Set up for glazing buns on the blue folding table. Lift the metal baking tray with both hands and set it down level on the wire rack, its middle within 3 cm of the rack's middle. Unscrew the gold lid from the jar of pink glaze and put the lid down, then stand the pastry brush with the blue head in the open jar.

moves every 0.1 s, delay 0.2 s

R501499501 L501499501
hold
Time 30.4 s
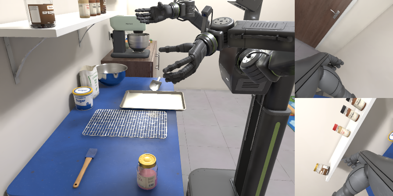C525 R501508477455484412413532539080t513490603i518589604m503590605r489590602l476588586e551514578 L512536388402519499492466594080t513510603i518411604m503411605r489410602l476412586e616523374

Li501500500r500509501l500502501
Lm501500500r500536496l502520506
L502499501i502500500m502500500r502554473l505545497
Lr502545457l506552473
Lr502522461l504534460
hold
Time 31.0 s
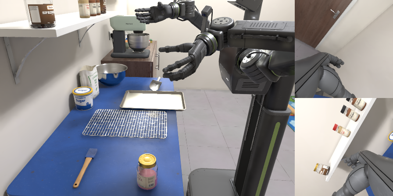C525 R501508477455484412413532539080t513490603i518589604m503590605r489590602l476588586e551514578 L512536388402519499492465594080t513510603i519411604m504411605r489445597l478433591e616523373

Ll500500487
Lr500500498l501500498
Lr500500498l500500498
Ri501500500r500491501l500498501
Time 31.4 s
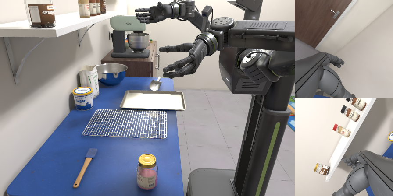C525 R501508477455484412413532539080t513490603i518589604m503590605r489590602l476588586e551514578 L512536388402519499492465594080t513511603i520411604m505411605r491467558l482468552e617523374

Rm501500500r500464495l502480506
Ri502500500m502500500r502446473l505455497 Lr500499499
Rr502456456l506448473
Rl504466460
hold
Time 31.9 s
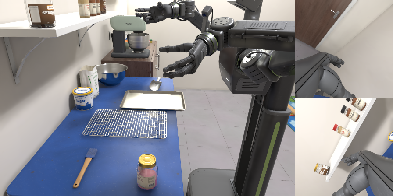C525 R501508477455484412413532539080t513490603i520589604m505590605r491537578l480544584e551514578 L512536388402519499492465594080t513511603i520411604m505411605r491467556l482467550e617523374

Rl500500487 Lr500500499
Ri500499500r500500495l500501495 Li500501500
R502502503t500506501i500491501m500494500 L501501503502500500500t500494501i500509501m500506500
R502505507501500499500t500511501i500486501m500488500 L500505505505500499500t500489501i500514501m500512500e498497501
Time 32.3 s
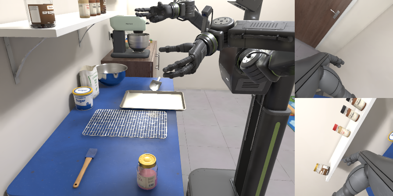C525 R501508477455484412413532539080t513489603i520589604m505590605r491533558l482532552e551514578 L512536388402519499492465594080t513511603i520411604m505411605r492467556l482467550e617523374

R501511513502501497500t500512501i500486501m500488500 L499512509512501498500t500488501i500514501m500512500e499492504
R500518520503502494500t500513500i500488500m500488500 L498520514520501496500t500487500i500512500m500512500e499487506
R499526529504502492500t500512500i500489500m500488500 L498528520527501495500t500488500i500511500m500512500e496492503
R499533535505503490500t500513500i500490500m500488500 L497534525533501494500t500488500i500511500m500512500e490505495
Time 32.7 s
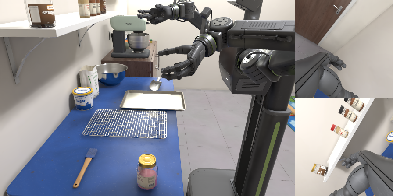C525 R501512480453487412415534540060t513502605i520573606m505577605r491533555l482533550e552515581 L511540390402520502492454588060t513498605i520427606m505424605r492467555l482467550e616521375

R498537540506503489500t500513500i500488500m500488500 L497537529536502492500t500487500i500512500m500512500e485516490
R498539541507503488500t500511500i500495500m500489500 L497538531538501491500t500489500i500505500m500511500
R498540541507503488500t500503500i500495500m500495500 L498537534538501490500t500495500i500505500m500505500
R498540541507504488500t500503500m500496500 L499537537538500489500t500497500m500504500
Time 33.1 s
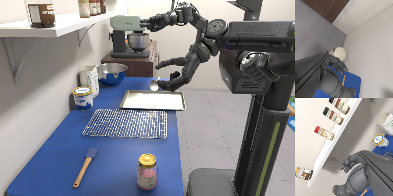C525 R499525493450499414421541546031t513517605i520560606m505562605r491533555l482533550e556520591 L510553400404525513488422562031t513483605i520440606m505438605r492467555l482467550e612525372

R498540541506504488500t500506499i500495499m500496499 L499535539537499488500t500495499i500505499m500504499
R498540542506504488500t502524492i499487496m500488495r500501498l501500499e519515525 L500534541537499487500t502478493i499512496m500512496r500499498l501500498
R498540542507503488500t500505499i500497499m500497499r500501500l501500500e520514523 L500533543536499486500t500494499i500503499m500503499r500499500l500500499
R498540542507503488500t500495501i500504501m500503501r500500501e520514521 L502532545535498485500t500504501i500496501m500497501r500500501
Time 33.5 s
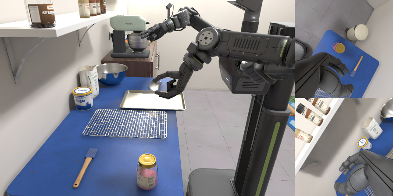C525 R498540508447513416430548552016t513526603i520554604m505555604r491534555l482533550e562526601 L509566414407528524476405521016t513475603i520446604m505445604r492466555l482467550e604534368

R498540541507503488500r500500501l500500501 L502531546535497483500l500500501
R498540541507504488500 L503529547534497481500
R498540541507504488500 L504528549533497480500
R497540541507504488500 L505527550532497479500
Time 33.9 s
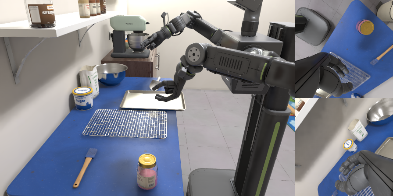C525 R497553520447526419437552558022t513523604i520557605m505557605r492534556l482533550e567530607 L509576428411532533461409484021t513477604i520443605m505443605r492466556l482467550e597543366

R497540541507504488500 L506526551530496477500
R497539541507504488500 L506525551529496475500
R498540541506504488500 L507525553528496473500
R498540541506503488500e511510507 L508524553526496472500
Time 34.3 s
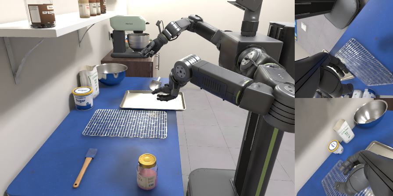C525 R495569537448542425450555566024t513521604i520558605m505558605r491534555l482533550e574538614 L511587448420541545440440448024t513479604i520442605m505442605r492466556l482467550e583564367

R497540541507503488500 L510523554524496470500
R497540541507503488500 L511523554521495469500
R497540541507504488500 L511523554519495467500
R497540541507504488500 L511523554517495466500
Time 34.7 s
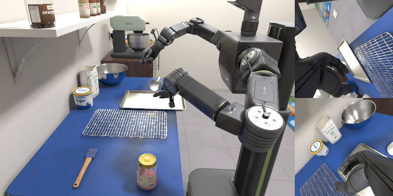C525 R494582550452553430459556571024t513521604i520558605m505558605r491534555l482533550e577541616 L513595465432550554430477433024t513479604i520442605m505442605r492466556l482467550e575577373

R497540541507504488500 L512523554514495465500
R497540540507504488500 L513524554512495464500
R498540540507504488500 L514525554508494463500
R497540540507504489500e492504497 L515526554505494462500
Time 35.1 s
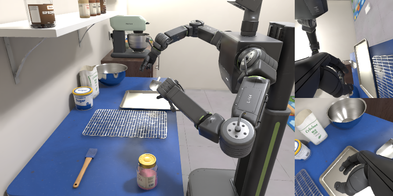C525 R492597564458565437470556578024t513521604i520558605m505558605r491534555l482533550e579544617 L517604484452563561434521428024t513479604i520442605m505442605r492466556l482467550e567592383

R497540540507503489500 L515527553502494462500
R497540540507503489500 L515529553499493463500
R497539540507504488500 L516532552495492464500
R497539540507504488500 L516534551492491464500
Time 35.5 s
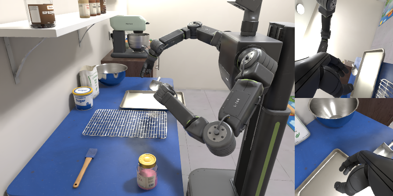C525 R491614581466577445482552584024t513521604i520558605m505558605r491534555l482533550e576547616 L523615506484576563460554425024t513479604i520442605m505442605r492466556l482467550e558605401

R496536536507504489500e482513492 L516533547489491467500
R497532532506503491500e485514493 L515532542488491471500
R498525524505502493500 L511526533489492477500
R499517517503502495500 L508519523492494484500
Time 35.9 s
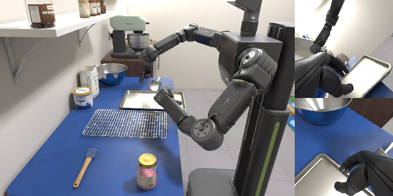C525 R490626593474584452492548587024t513521604i520558605m505558605r491534555l482533550e571550614 L528626522509583556488556418024t513479604i520442605m505442605r492466556l482467550e554609411

R500509509502501497500 L505511512495496491500
hold
R501500500
hold
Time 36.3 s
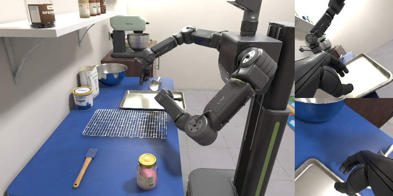C525 R489632599479587455496545589024t513521604i520558605m505558605r491534555l482533550e568553613 L531632530521584549504549413024t513479604i520442605m505442605r492466556l482467550e551610420

hold
L500500499
hold
hold
R501498498
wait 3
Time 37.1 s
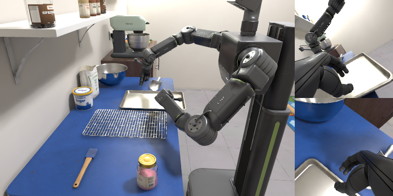C525 R489632599479587455496545589024t513521604i520558605m505558605r491534555l482533550e568553612 L531633530521585549505549413024t513479604i520442605m505442605r492466556l482467550e551610421

R502502499 L501502499
R502505499 L502506499
R503511499 L503513498
R502516499501501500500 L503518498
R502518498 L502520498
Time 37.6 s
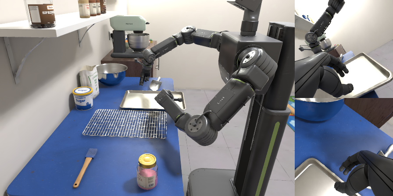C525 R489634599479587455496545589024t513521604i520558605m505558605r491534555l482533550e568554612 L531634530521585549505549413024t513479604i520442605m505442605r492466556l482467550e552611421

R502518498 L502519498
R502517498 L501517499
R502514498 L502514500
R501511498 L501511501
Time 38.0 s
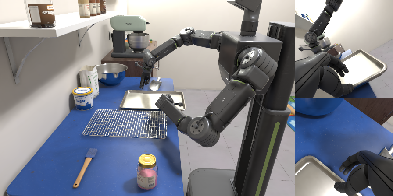C525 R490640599479587456497544590024t513521604i520558605m505558605r491534555l482533550e566557611 L532641529521585549505549413024t513479604i520442605m505442605r492466556l482467550e554613422

R501508498 L501507502
R501505498 L501504502
R501503498 L501503501
L501503501t499503501
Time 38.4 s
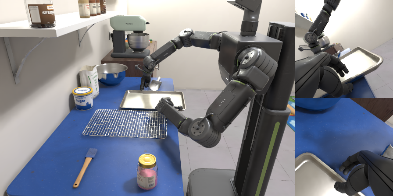C525 R490644598479587456497544590024t513521604i520558605m505558605r491534555l482533550e565558611 L532644530521585549505549413022t513477604i520442605m505442605r492466556l482467550e555614423

Rm500501501 Lt499504501
Lt498506501
Rm500502502
Rm500503502 Lt498508502
Rt500502500i500497500m500500501 Lt498506501i500503500m500503500
Rt500504500i500495500m500496501 Lt499505501i500505500m500505500
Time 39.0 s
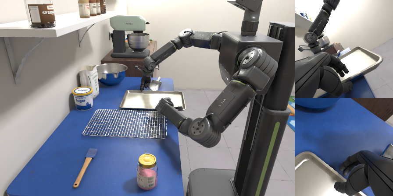C525 R490645598478587457497544590023t513521604i520558605m505556605r491534555l482533550e564558610 L532645530521585549505549413020t514475604i520443605m505442605r492466556l482467550e555614423

Rt500504500i500495500 Lt499504501i500505500
Rt500504500i500494500m500496500 Li500505500m500505500
Rt500504500i500495500m500495500 Li500505500m500505500
Ri500494500m500495500 Li500505500m500505500
Rt500504500i500494500m500495500 Li500506500m500505500
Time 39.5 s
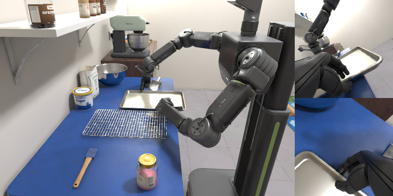C525 R490645598479587456497544590013t513525604i520551606m505551605r491534555l482533550e564559610 L532645530521585549505549413013t514474603i520448606m505448605r492466556l482467550e555614423

Rt500504500i500498499m500495500 Li500506500m500505500
Rt499504500i500500499m500495500 Li500506500m500505500
Rt501510496i499492497m500495497 Lt499501501i500502500m500501500
Rt504531483i496480491m499486490r500500498l500500498 Lt500487496i498507496m499506496r500500498l500500499
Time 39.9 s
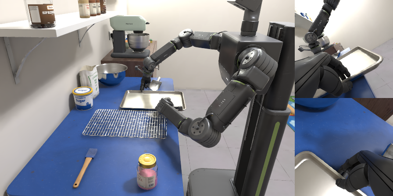C525 R490645598479587456497544590006t513528605i520548606m505546606r491534555l482533550e564559610 L532645530521585549505549413008t514474604i520454606m505454605r492466556l482467550e555614423

Rt508545465i493471484m498478482 Lt503467483i495517490m499515489l501500498
Rt509546459i492469480m498477481r500500497l501500498 Lt507455465i493525481m498524481r500500497
Rt509544461l501500498 Lt509456464i493525481m498524481l501500498
Rr500500498 L502498498i493524483m498523483r500500498l501500498
